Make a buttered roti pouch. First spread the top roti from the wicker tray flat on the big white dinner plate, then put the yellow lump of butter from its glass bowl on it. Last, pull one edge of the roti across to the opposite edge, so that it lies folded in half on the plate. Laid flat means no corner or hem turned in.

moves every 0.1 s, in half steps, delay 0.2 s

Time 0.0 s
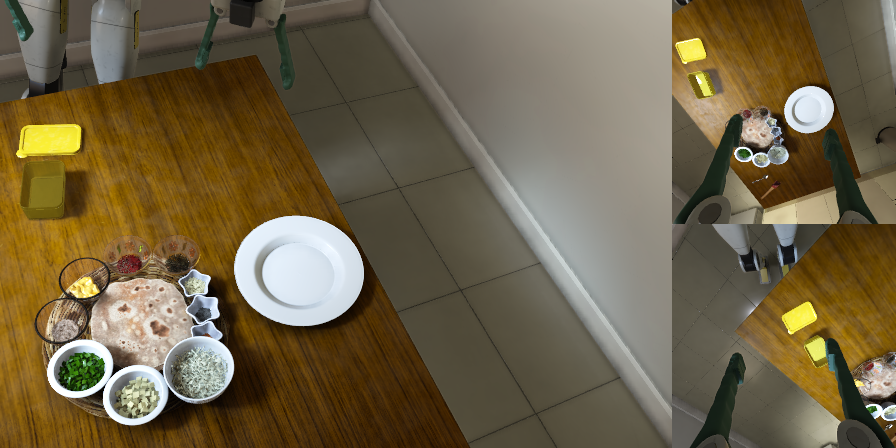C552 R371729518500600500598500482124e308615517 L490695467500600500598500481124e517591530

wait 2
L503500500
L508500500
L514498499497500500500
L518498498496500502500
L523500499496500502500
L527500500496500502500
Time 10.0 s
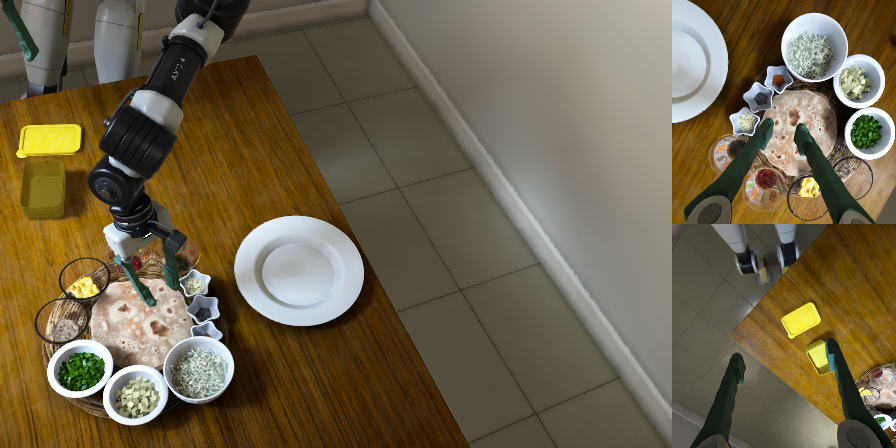C552 R371741518500600500598500482124e305638509 L460777413521596479429500430033e474682492

L507532507504500496500
L509550511505500494500
L509558511507500493500
L512556511505500494500
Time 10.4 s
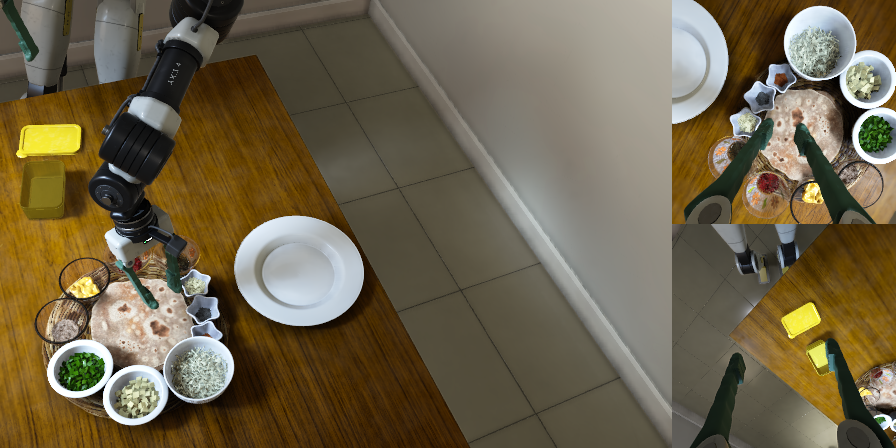C552 R371741518500600500598500482124e305638509 L461782414523595481429503430033e472683492

L509546508
L507536507
L503530505
L501520501
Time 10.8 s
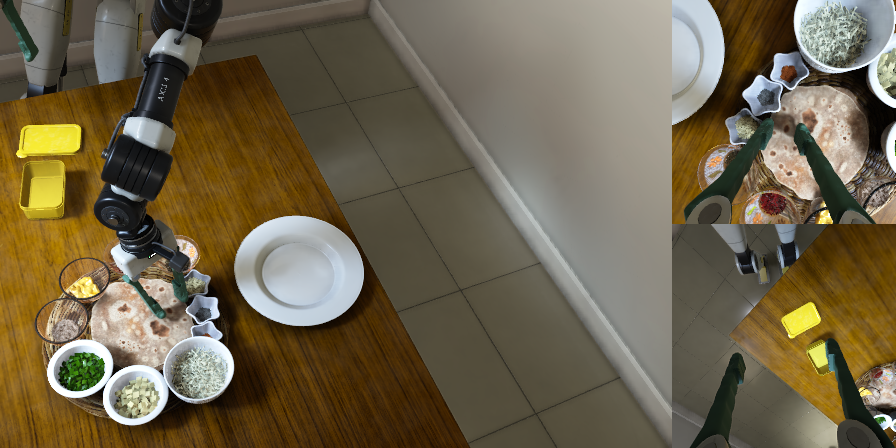C552 R371741518500600500598500482124e305638509 L464794416526595484429508430033e463688492

L501516501
L501516501501500499500
hold
hold
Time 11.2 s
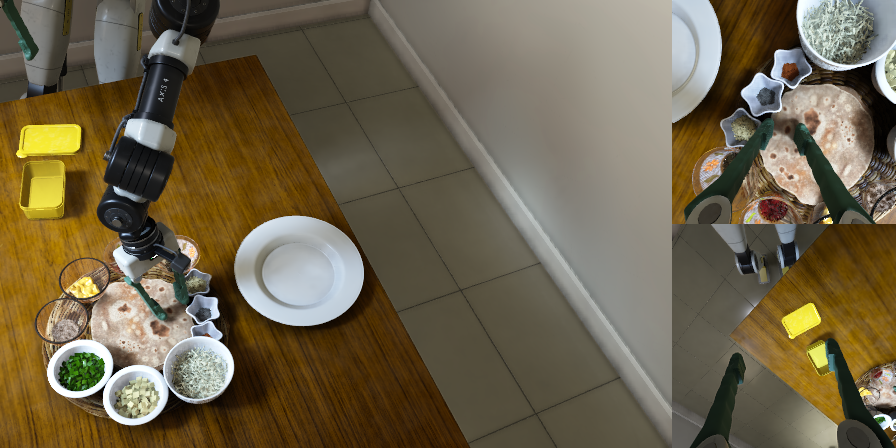C552 R371741518500600500598500482124e305638509 L464795416526595483429507430032e463689493

L499508499501500499508
L494502492
L491502484
L489502479499500501500
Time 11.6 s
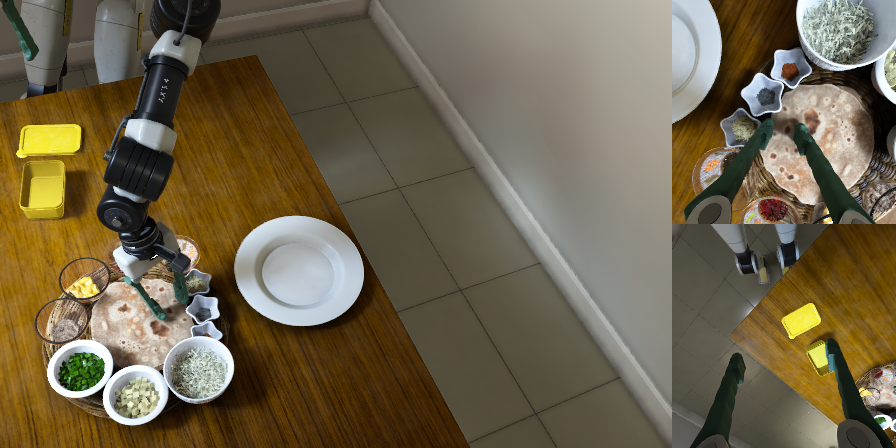C552 R371741518500600500598500482124e305638509 L463795416526595483429507430033e463689493

L492504488495500506500
L497504495489500509500
L501504501488500511500
L500504503488500513500
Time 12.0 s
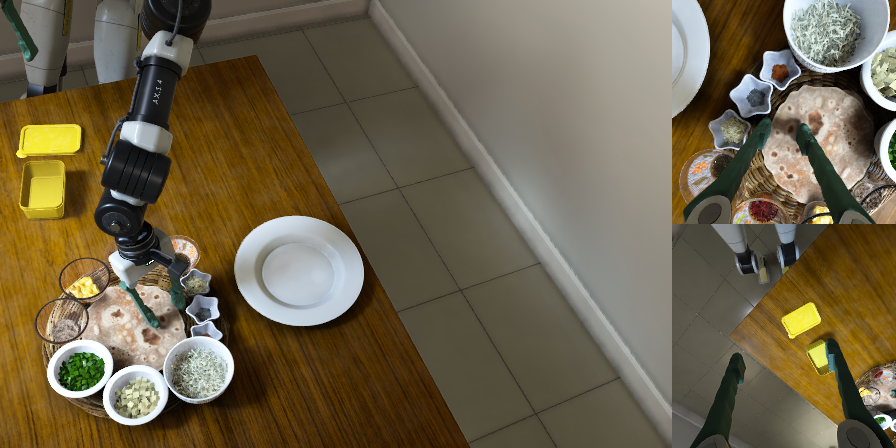C552 R371741518500600500598500482124e305638509 L462795413523595481429503430040e460688492

L502502510491500510500
L508502521
L510506519503500500500
L506508508508500494486
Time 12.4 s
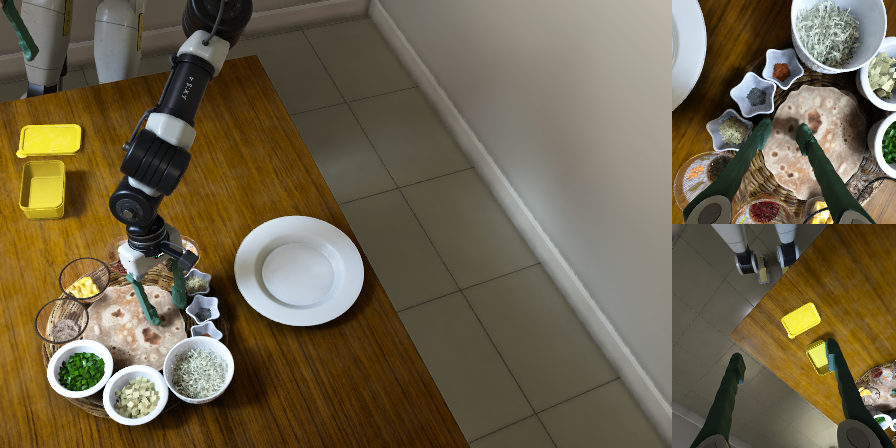C552 R371741518500600500598500482124e304638509 L462795415516595473429492430040e478691498

L500508500509500492500
L497506497
L494506495503500497500
L494504495504500496500
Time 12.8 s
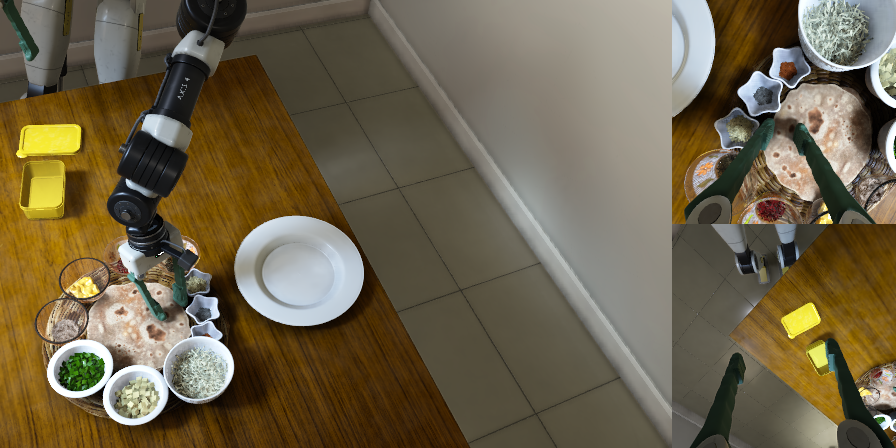C552 R371741518500600500598500482124e305638509 L463795416520596478429498430026e472690496

hold
L496506496501500499490
L499506499500500500490
L500506500500500500490
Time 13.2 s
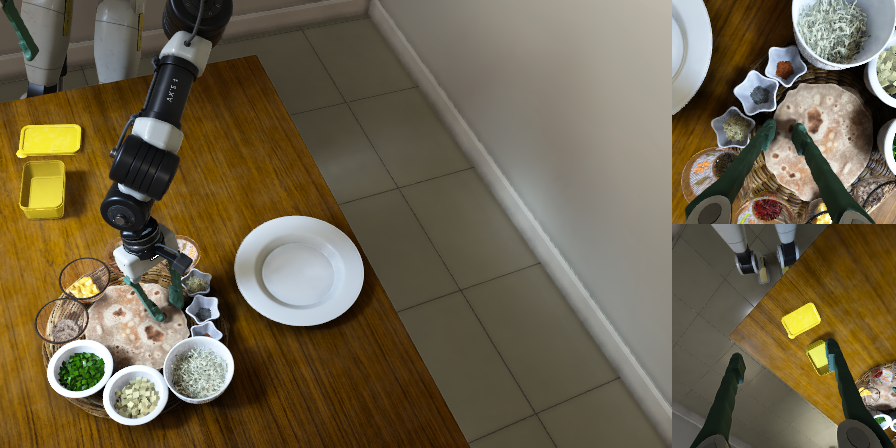C552 R371741518500600500598500481124e305638509 L462795415521596479429501430026e468690494

L501504501501500499490
L501504501
hold
L501502501500500500500
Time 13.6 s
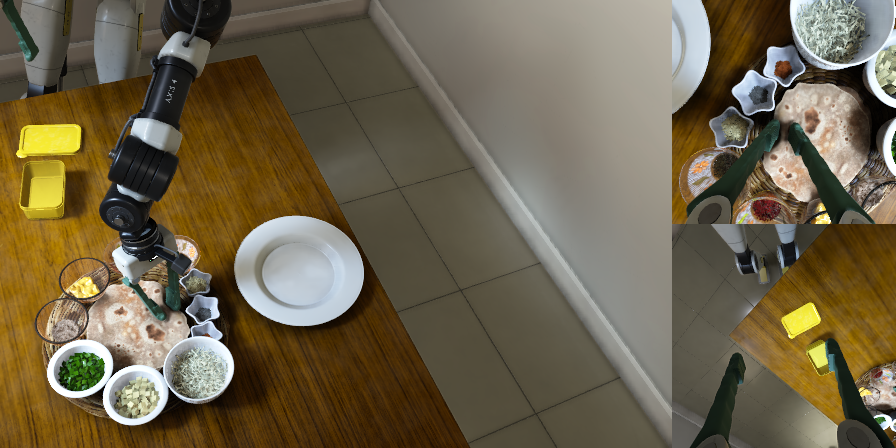C552 R371741518500600500598500482124e304638509 L462795415521596480429501430012e467690494

L500500500499500501500
L500498500499500501494
L500496500500500500494
L501494499
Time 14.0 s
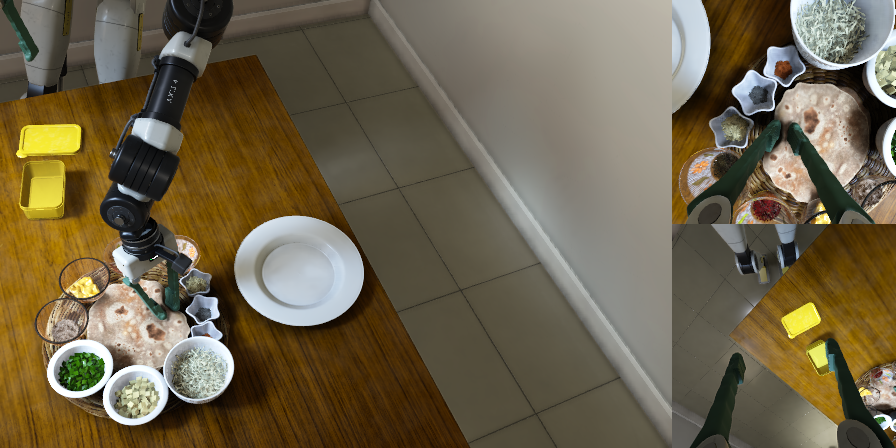C552 R371741518500600500598500482124e305638509 L461795415521596479429500430006e469690494

L500490497
L499488499
L497486497
L494480495
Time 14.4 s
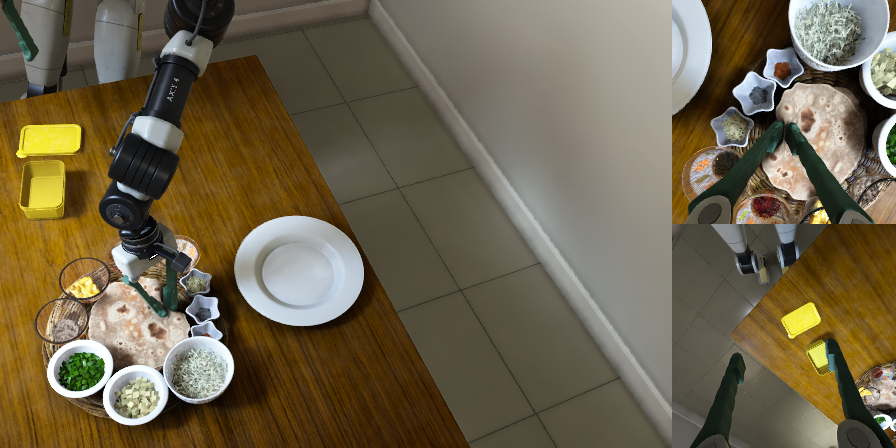C552 R371741518500600500598500482124e305638509 L461793414521596479429500430005e469689494

L490472491
L486466485
L484462485
L485466487
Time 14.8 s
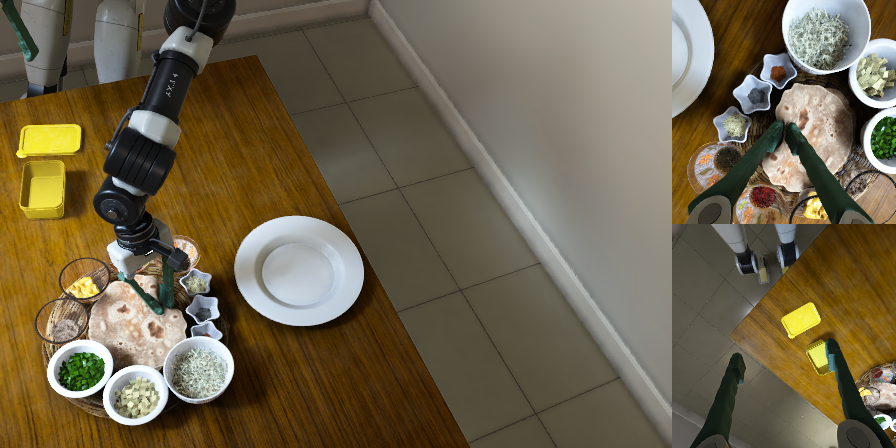C552 R371741518500600500598500482124e305638509 L459787412521596479429500430005e468686492

L491480492
L497496497
hold
hold
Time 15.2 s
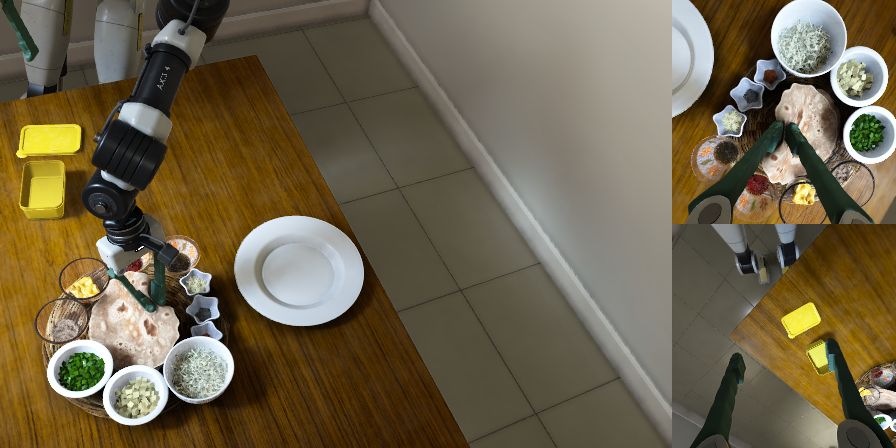C552 R371741518500600500598500482124e305638509 L457783410521596479429500430005e466684491

L500500500500500500506
hold
hold
hold
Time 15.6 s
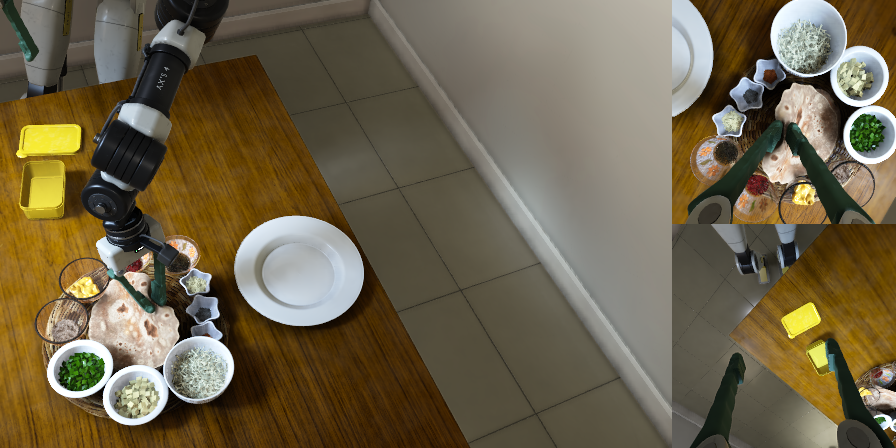C552 R371741518500600500598500482124e305638509 L457783410521596479429500430011e466684491

hold
hold
L506516514503500497527
L513532528505500494500
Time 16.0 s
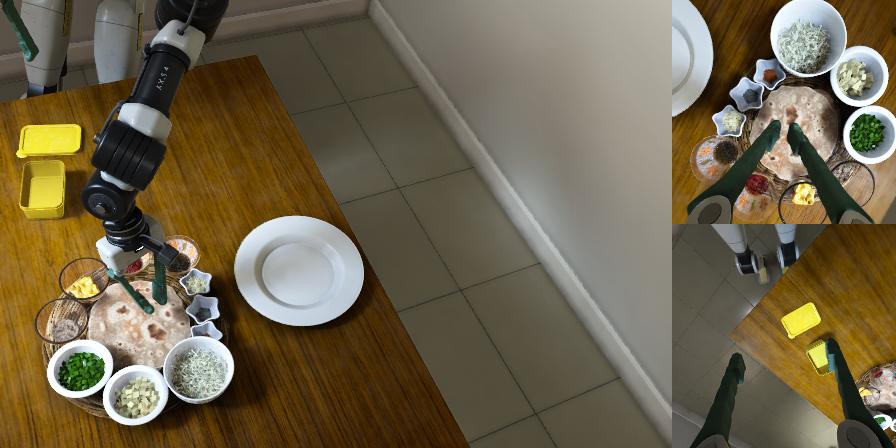C552 R371741518500600500598500482124e305638509 L457783410521596479429500430011e466684491

L516540533507500493500
L516540530507500493500
L513536522
L508530512
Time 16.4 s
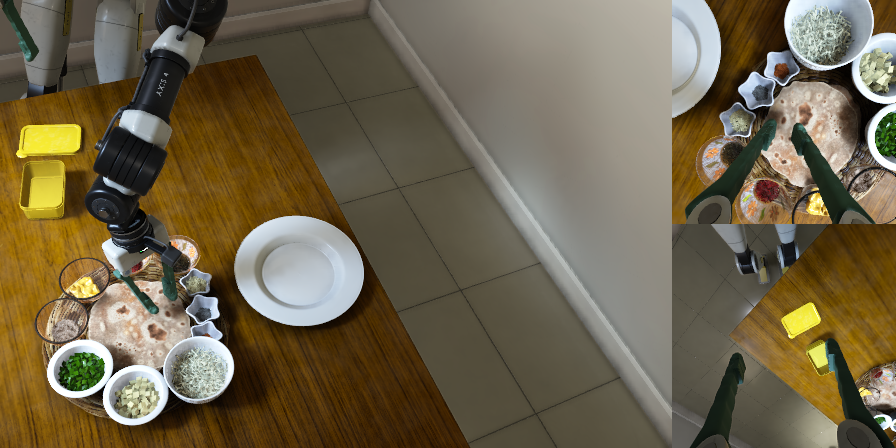C552 R371741518500600500598500482124e305638509 L460791417526595483429507430038e465687492

L503518503
L498506496
L497502492
L495502488
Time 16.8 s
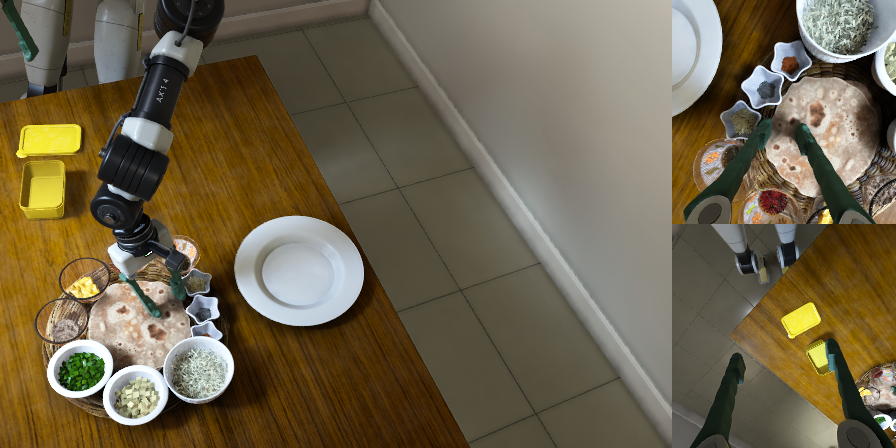C552 R371741518500600500598500482124e305638509 L461794418526595484429507430038e464689493

L495502490499500501500
hold
hold
L500502500
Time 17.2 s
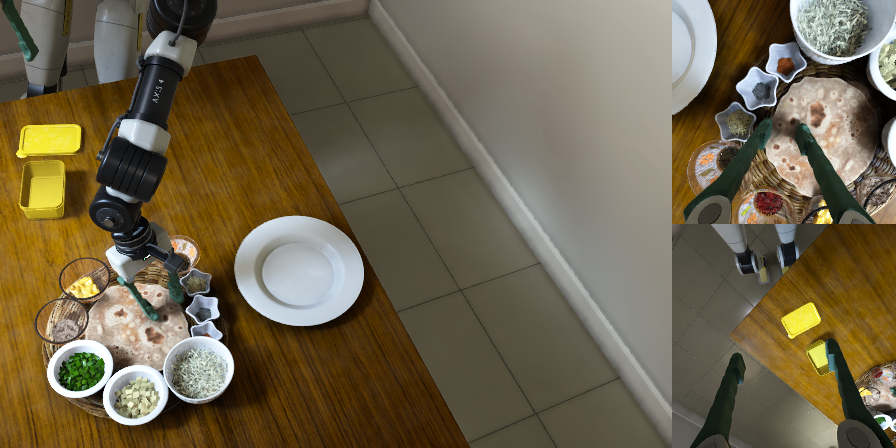C552 R371741518500600500598500482124e305638509 L461794416525595483429506430038e462689492

hold
L501504499493500507500
L503504500485500514500
L504504504484500515500
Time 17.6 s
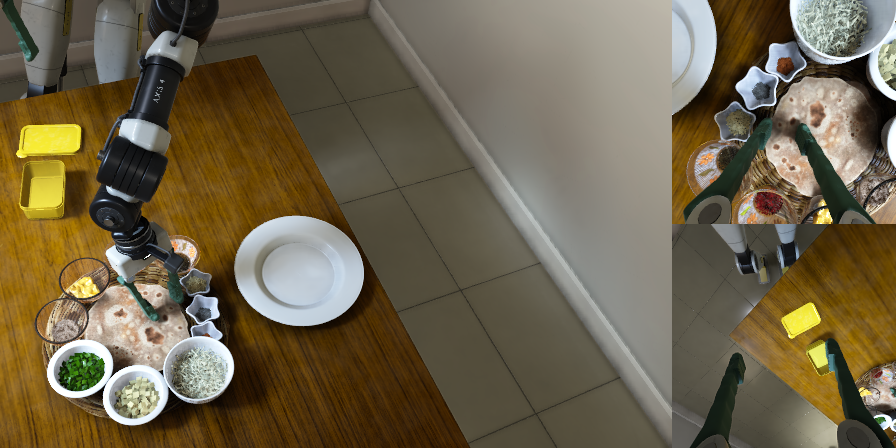C552 R371741518500600500598500482124e305638509 L460795416523595481429504430038e466689494

L503502505488500513500
L503502508
L503504511
L502504513
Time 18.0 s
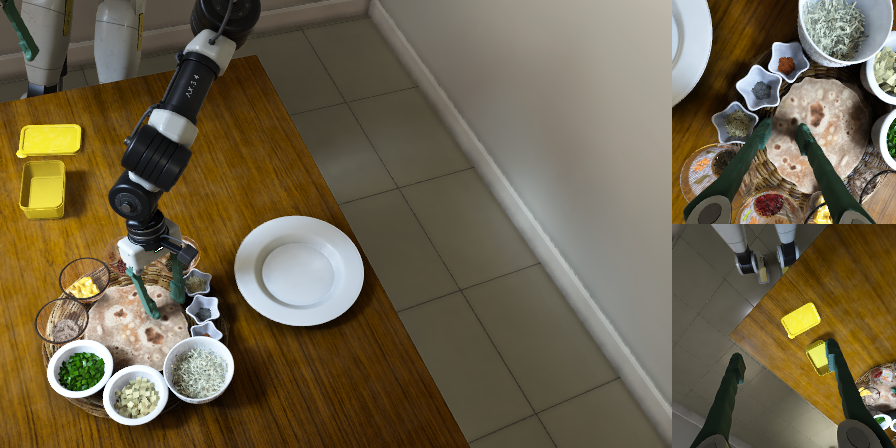C552 R371741518500600500598500481124e304638509 L461795417515595473429492430038e479692498

R500500500
L503504505
L503504503
hold
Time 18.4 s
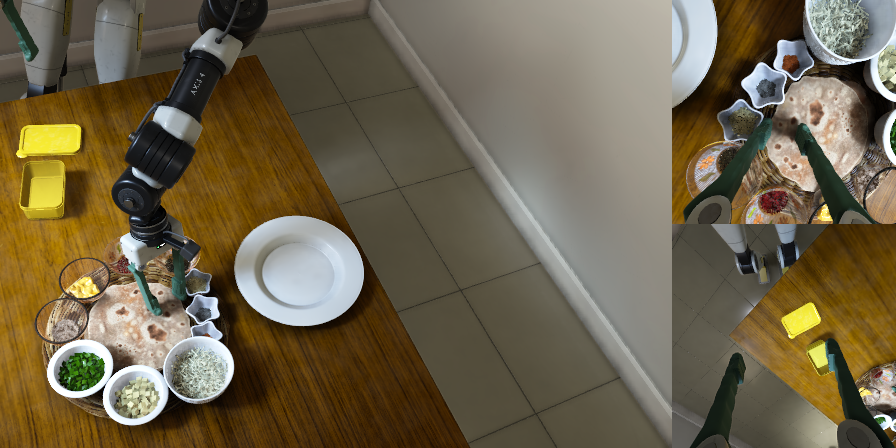C552 R371741518500600500598500482124e304638509 L461795419515595473429491430038e482692500

hold
L500506500503500497500
L500508500507500493489
L501508501
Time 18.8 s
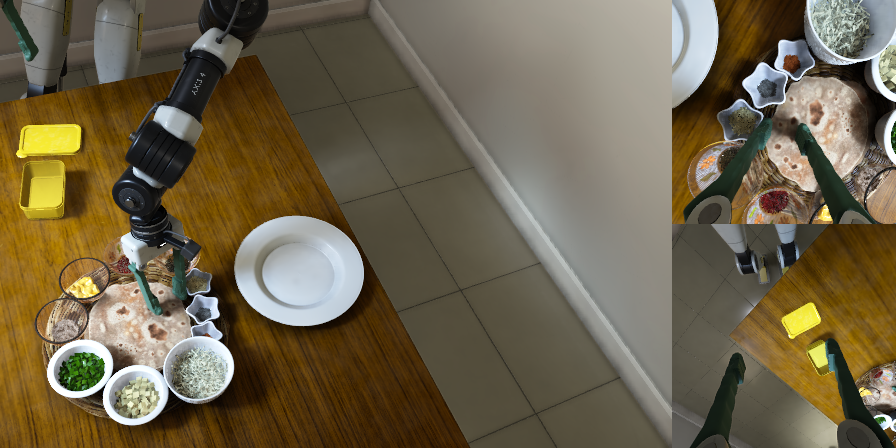C552 R371741518500600500598500481124e304638509 L462795419516595474429493430038e481692500

L501508501
hold
hold
hold
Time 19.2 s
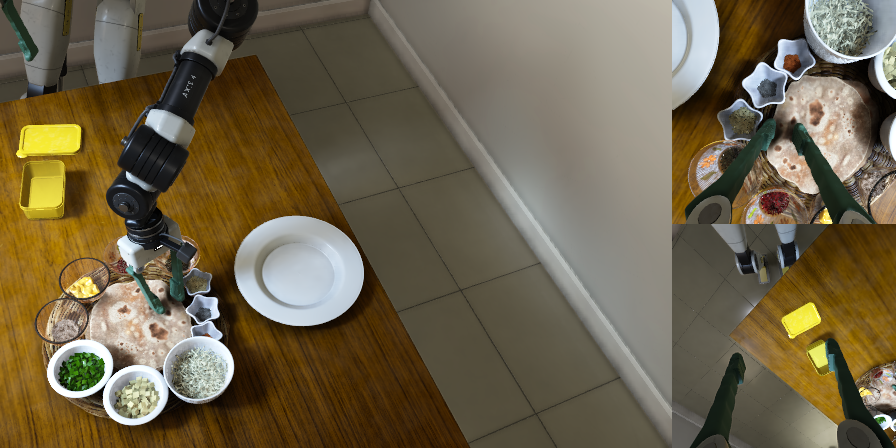C552 R371741518500600500598500482124e304638509 L462795419518595476429496430027e478692498

hold
L501506499500500500490
L501508499500500500490
L501508499500500500490
hold
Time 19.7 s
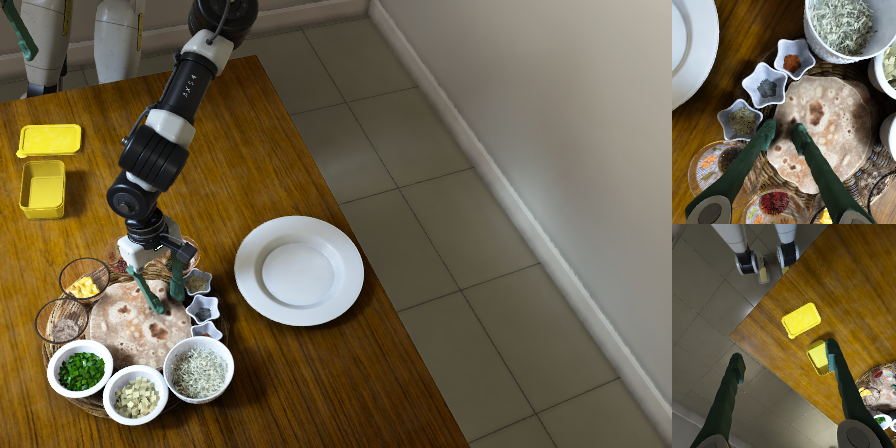C552 R371741518500600500598500482124e304638509 L462795419518595476429496430027e478692498

L500508500500500500492
L501506501
hold
hold
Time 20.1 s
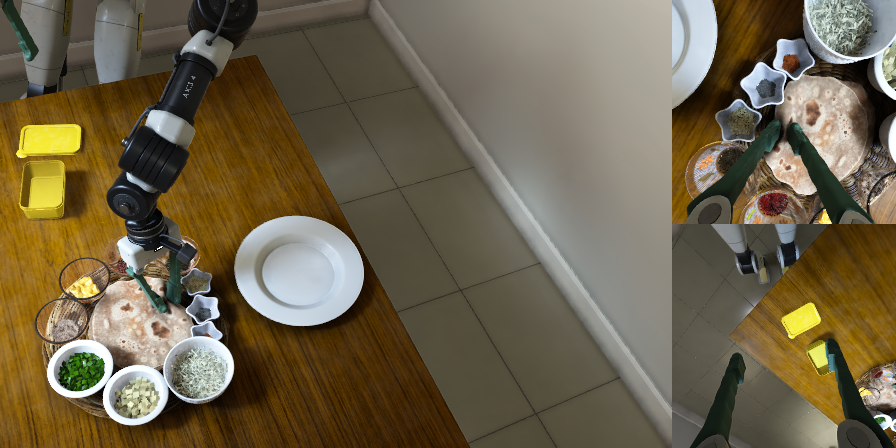C552 R371741518500600500598500482124e304638509 L461796418518595476429495430013e478692498

hold
L501504501503500497500
L501502501504500496494
L501500501504500496494
L501498501504500496494
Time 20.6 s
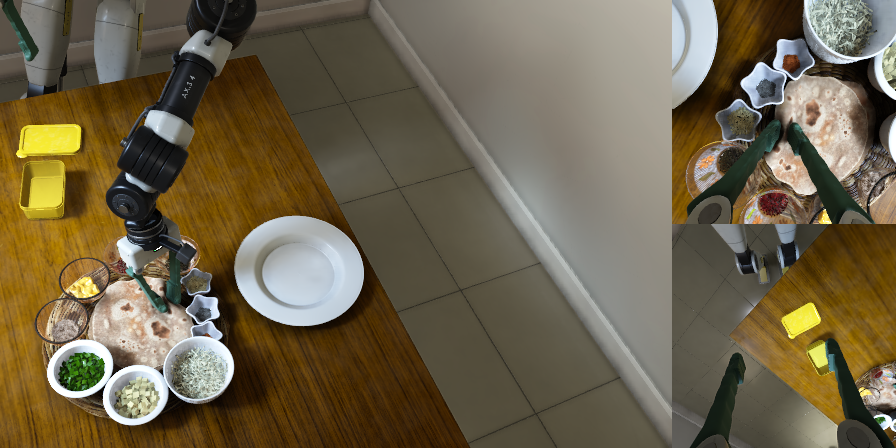C552 R371741518500600500598500482124e304638509 L461795418519595476429496430013e477692498

L501496501
L500494500
L499492499
L497488497
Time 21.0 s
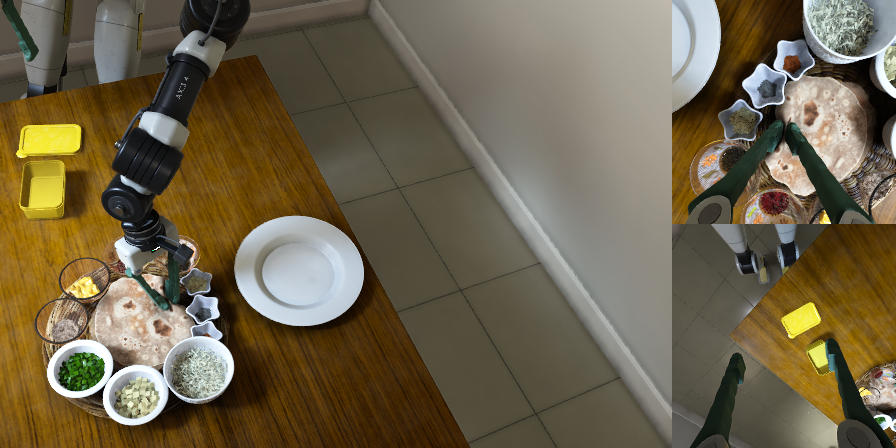C552 R371741518500600500598500482124e305638509 L462795419521595478429500430005e475691497

L497484495
L495478493
L490472491
L487466488
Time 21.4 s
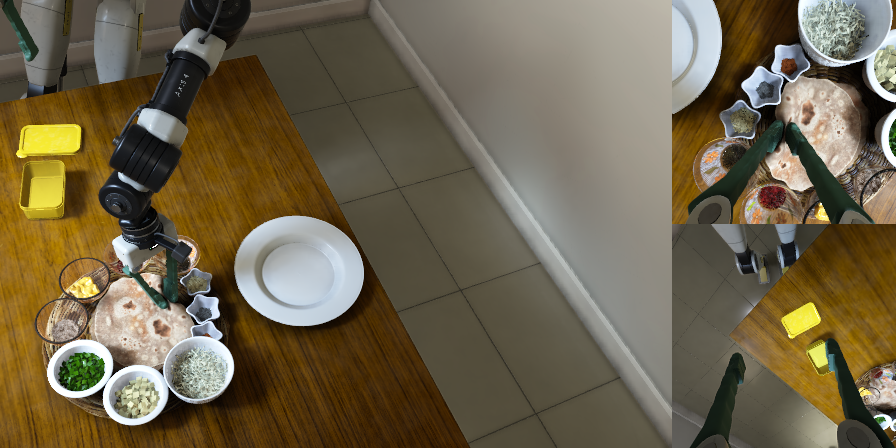C552 R371741518500600500598500482124e304638509 L461792418521595478429499430005e475690496

L484462485
L485466487
L491482492
L497496497503500500500
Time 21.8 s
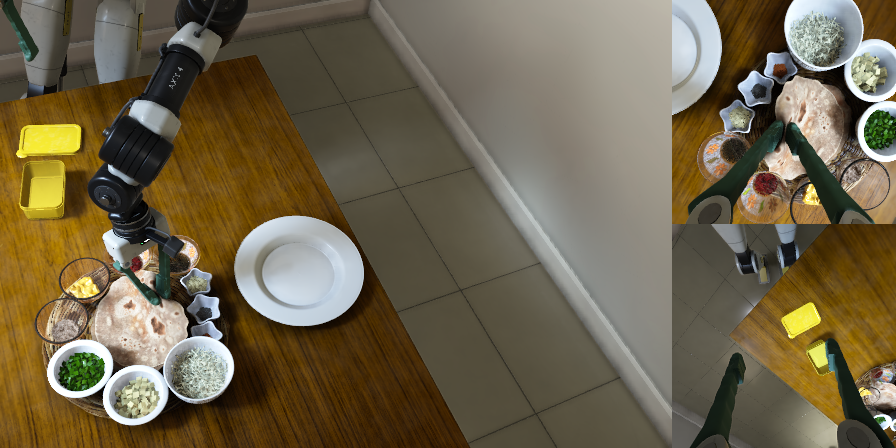C552 R371741518500600500598500482124e304638509 L458784415521595478429499430005e474687494

hold
hold
hold
hold
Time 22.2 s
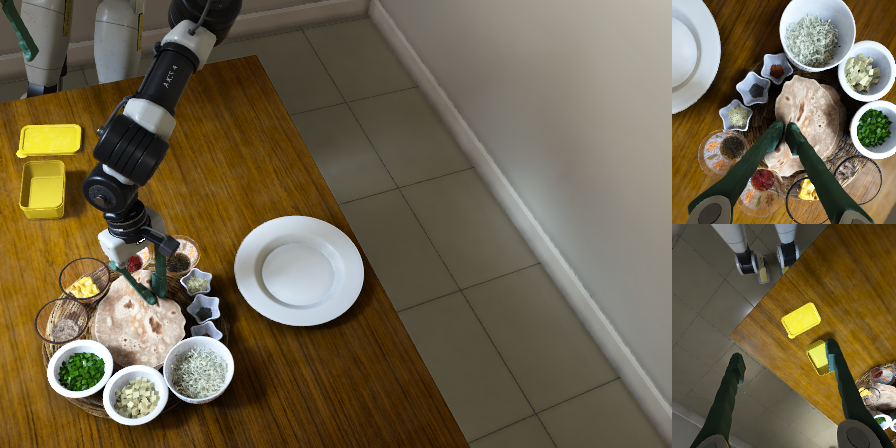C552 R371741518500600500598500482124e304638509 L457783414521596479429500430005e471685493

L507518507493500505500
L515536513488500511500
L518546519487500515500e576526541
L516542515485500516500
L511538512488502513500
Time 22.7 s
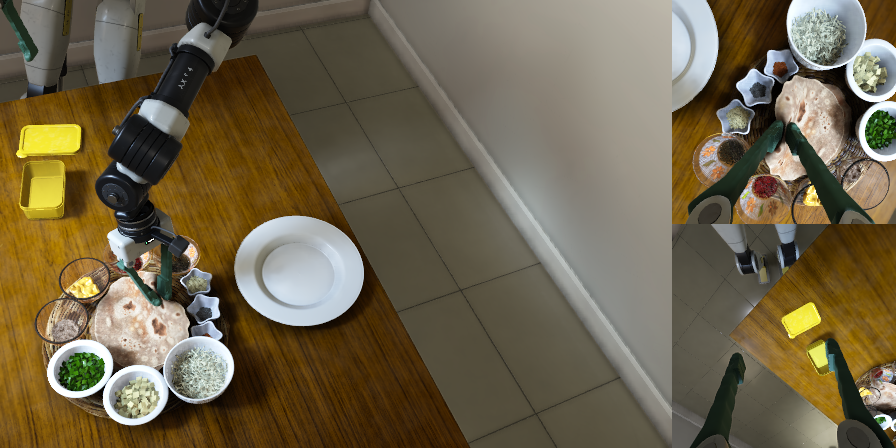C552 R371741518500600500598500481124e304638509 L459788416516595474429493430005e478688496

L506530508489502512511
hold
hold
hold
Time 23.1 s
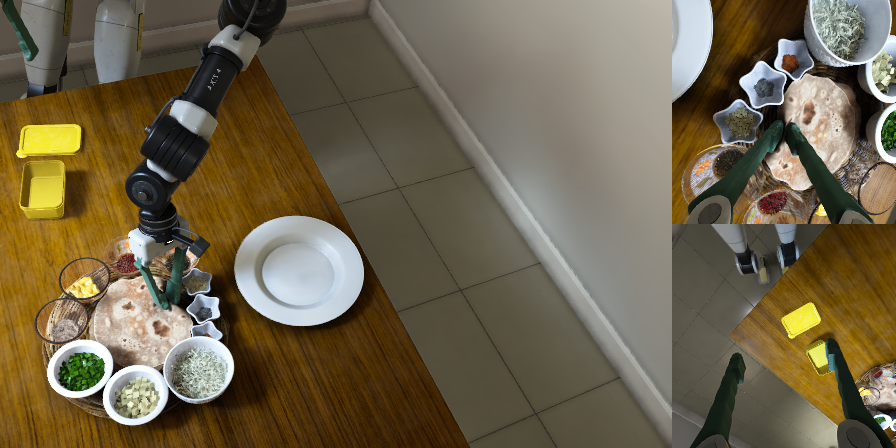C552 R371741518500600500598500482124e304638509 L462795419507594466430481431008e490693504

hold
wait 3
L501502501501500499495
L503500503504500496500
L501496501507500493500
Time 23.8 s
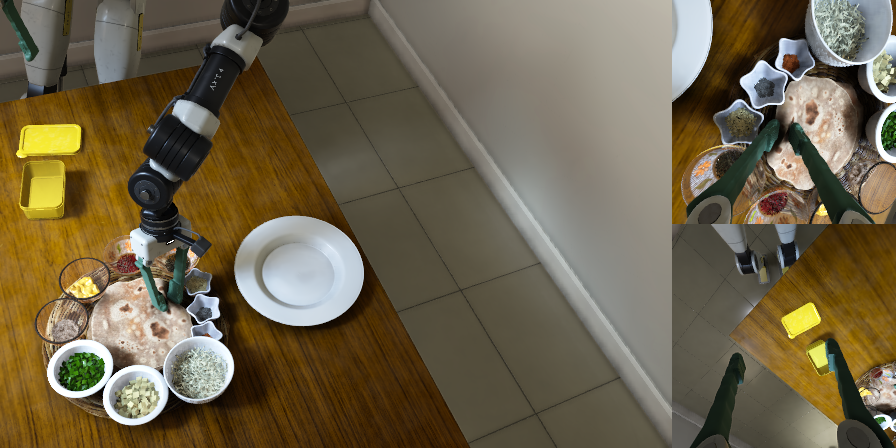C552 R371741518500600500598500482124e304638509 L461795419507594466430480431016e491693505

L500492500508500491500
L499494499505500494500
hold
hold
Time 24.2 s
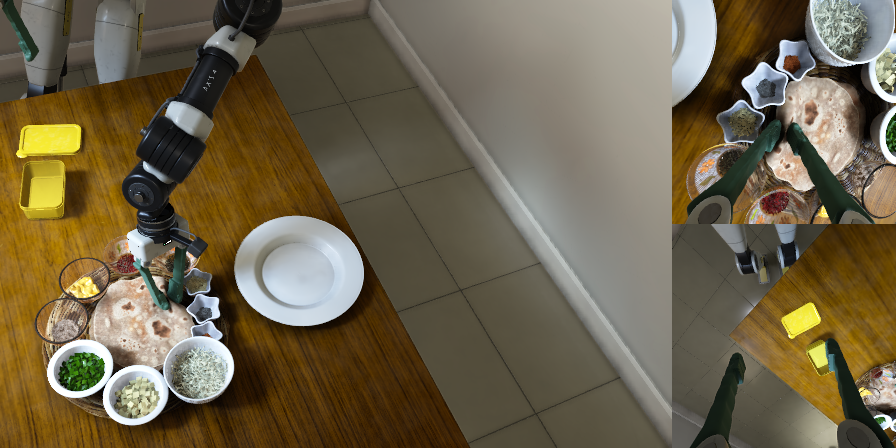C552 R371741518500600500598500482124e305638509 L462794419511595470429486431011e487692502

hold
hold
hold
L497496497505500494500
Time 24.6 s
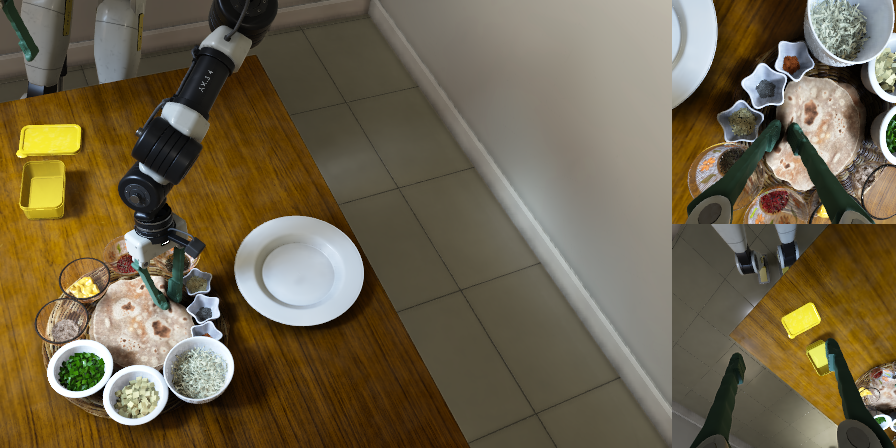C552 R371741518500600500598500482124e304638509 L462794419512595470429488431011e486692502

L496492496509500490500
L493488493511500488500
L493490493512500489500
L494492495
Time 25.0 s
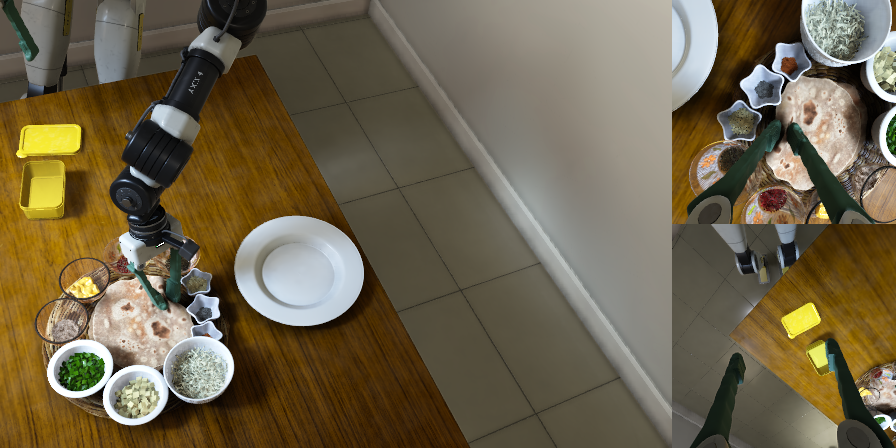C552 R371741518500600500598500482124e305638509 L461793418517595475429494430011e481691499

hold
hold
L500500500
L500498500
